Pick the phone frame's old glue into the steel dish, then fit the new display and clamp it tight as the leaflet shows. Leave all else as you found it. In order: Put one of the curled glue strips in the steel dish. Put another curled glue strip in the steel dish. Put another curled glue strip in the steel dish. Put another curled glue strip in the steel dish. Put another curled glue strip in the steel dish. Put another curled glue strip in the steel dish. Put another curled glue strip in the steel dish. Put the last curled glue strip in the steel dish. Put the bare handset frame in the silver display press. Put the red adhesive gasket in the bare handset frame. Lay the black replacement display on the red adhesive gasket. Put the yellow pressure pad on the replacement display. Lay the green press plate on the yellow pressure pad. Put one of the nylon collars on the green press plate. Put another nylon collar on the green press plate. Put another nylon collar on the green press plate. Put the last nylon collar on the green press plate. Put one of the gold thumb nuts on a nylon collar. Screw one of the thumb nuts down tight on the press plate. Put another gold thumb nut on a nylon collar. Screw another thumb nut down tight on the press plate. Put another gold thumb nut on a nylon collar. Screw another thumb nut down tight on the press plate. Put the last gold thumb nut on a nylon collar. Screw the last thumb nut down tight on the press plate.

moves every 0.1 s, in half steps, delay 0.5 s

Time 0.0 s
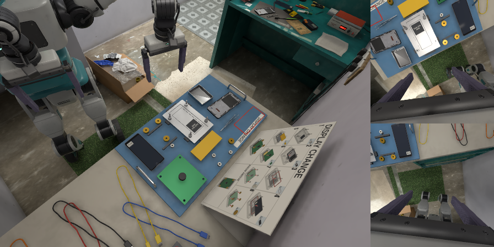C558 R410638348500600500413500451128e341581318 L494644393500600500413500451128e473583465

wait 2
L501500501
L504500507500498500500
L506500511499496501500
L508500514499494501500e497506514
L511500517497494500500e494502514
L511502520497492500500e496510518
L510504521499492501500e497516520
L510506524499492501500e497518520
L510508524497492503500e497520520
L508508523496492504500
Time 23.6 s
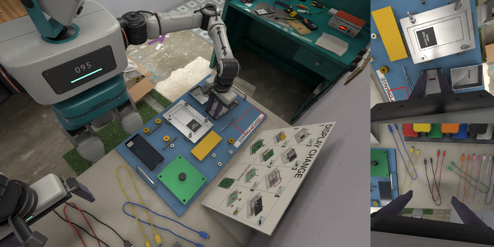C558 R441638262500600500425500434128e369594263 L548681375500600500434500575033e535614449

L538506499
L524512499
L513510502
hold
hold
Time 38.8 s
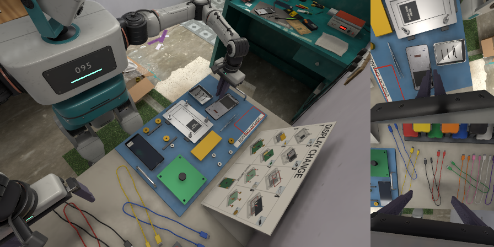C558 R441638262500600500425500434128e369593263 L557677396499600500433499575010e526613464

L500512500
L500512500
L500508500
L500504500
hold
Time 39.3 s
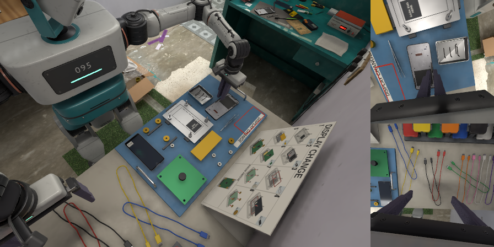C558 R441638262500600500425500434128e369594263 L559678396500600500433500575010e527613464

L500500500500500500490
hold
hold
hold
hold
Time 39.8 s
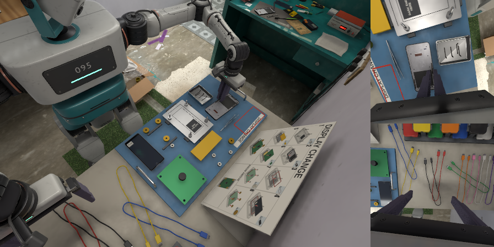C558 R441638262500600500425500434128e369594263 L559680396500600500434500575010e527614464

hold
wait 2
L497484500
L491468503
L477454505
L459450509500498500500
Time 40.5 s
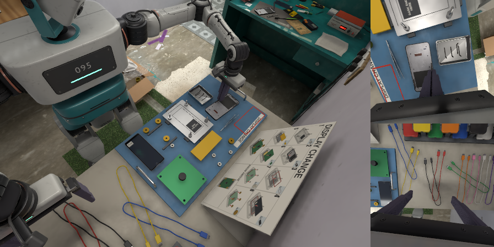C558 R441638262500600500425500434128e369593263 L559680396500600500434500575002e527614464

L439468512
L428490515
L426504516
L432516513500498503500
L450534509
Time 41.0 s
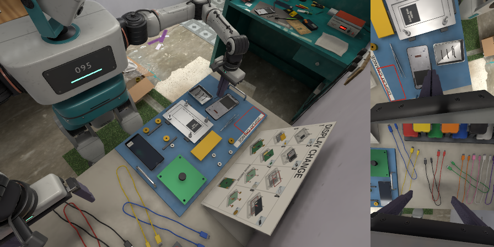C558 R441638262500600500425500434128e369593263 L555672397501600500434500575002e526613465

L470548507
L486544503e496506507
L496530501500500500510
L500514500500500500508
hold
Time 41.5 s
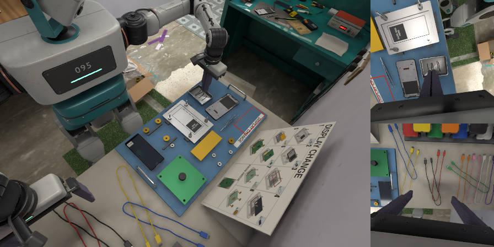C558 R441638262500600500425500434128e370594263 L537672400501600500433501574002e519612473

hold
L501500499
hold
hold
hold
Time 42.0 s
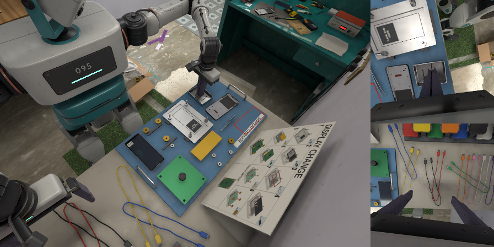C558 R441638262500600500425500434128e370594263 L534680401500600500433500574002e517613474

L503486500
L509474497
L524476493
L543486489
L562494487
L577498484
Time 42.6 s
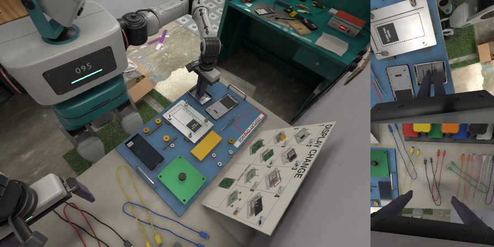C558 R441638262500600500425500434128e370594263 L534680401500600500433500574010e518613474

L584500480
L587500480
L585500481500502497500e530496459
L582500481e529492458
Re500496500 L578500483e527494456
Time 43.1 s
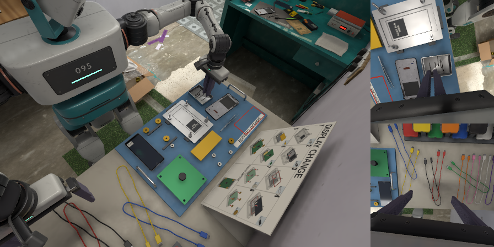C558 R441638262500600500425500434128e370594263 L543676399500600500433500574010e521613470

L571502484
L552506488
L531512492
L514508497
L504502499
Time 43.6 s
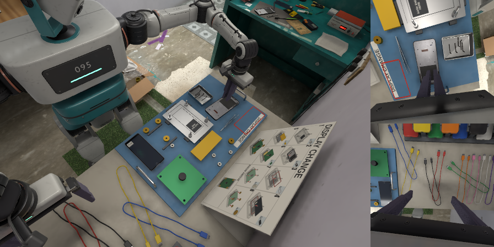C558 R441638262500600500425500434128e369593263 L566675393500600500433500575010e530613459

hold
L500500500500502500500
hold
hold
L497502500
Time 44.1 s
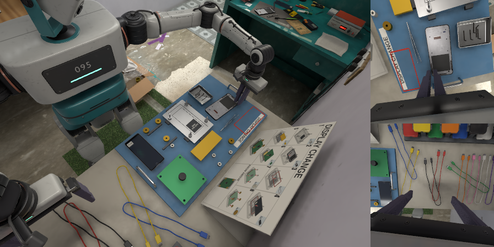C558 R441638262500600500425500434128e369593263 L578677391500600500433500575010e534613451

L496504499500498500500
L497508500
L500512500
L500512500
L500508500
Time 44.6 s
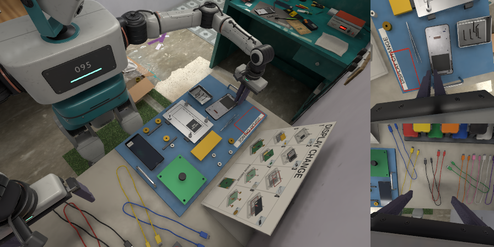C558 R441638262500600500425500434128e369593263 L579677390500600500434500575010e534613451

hold
hold
L500500500500500500490
hold
hold
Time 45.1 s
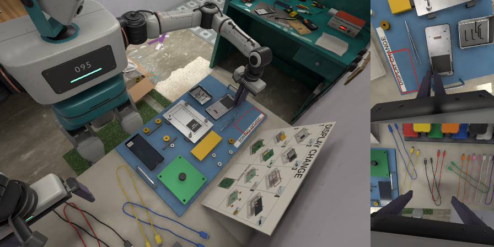C558 R441638262500600500425500434128e369593263 L578680390500600500434500575010e534614451

hold
hold
hold
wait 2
L500494500
L497488500
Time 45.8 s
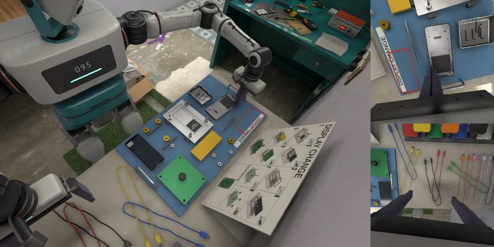C558 R441638262500600500425500434128e369593263 L578680391500600500434500575002e534614451

L486478503
L469472505
L441470508
L414474512
L398482516
L391494517500498503500
L392506516
L402514514500498503500
